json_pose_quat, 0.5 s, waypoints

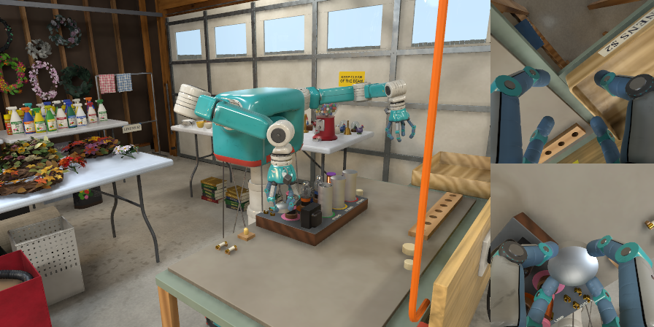R 442 -477 141, 1 0 -100, -100 1 -1, 45, tips 0 -28 122, 29 0 122, 0 31 123, -30 0 123. L 523 340 208, 14 14 -98, -10 99 13, 63, tips 0 38 123, 38 0 123, 0 -38 123, -39 0 123. Base. Camera 995 -1297 546, -62 74 -27, 77 63 -4
{"right": {"position": [0.442, -0.477, 0.141], "rotation": [0.003, -0.702, 0.712, -0.003], "gripper": 0.045, "thumb": [0.000, -0.028, 0.122], "index": [0.029, 0.000, 0.122], "middle": [0.000, 0.031, 0.123], "ring": [-0.030, 0.000, 0.123]}, "left": {"position": [0.523, 0.340, 0.208], "rotation": [0.073, -0.047, 0.994, 0.067], "gripper": 0.063, "thumb": [0.000, 0.038, 0.123], "index": [0.038, 0.000, 0.123], "middle": [0.000, -0.038, 0.123], "ring": [-0.039, 0.000, 0.123]}, "base": [0.000, 0.000, 0.000]}

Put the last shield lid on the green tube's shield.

{"right": {"position": [0.470, -0.342, 0.184], "rotation": [0.003, -0.892, 0.452, -0.001], "gripper": 0.030, "thumb": [0.000, -0.001, 0.109], "index": [-0.008, 0.001, 0.100], "middle": [0.000, -0.009, 0.100], "ring": [0.008, 0.001, 0.100]}, "left": {"gripper": 0.064, "middle": [0.000, -0.039, 0.123], "ring": [-0.038, 0.000, 0.123]}}
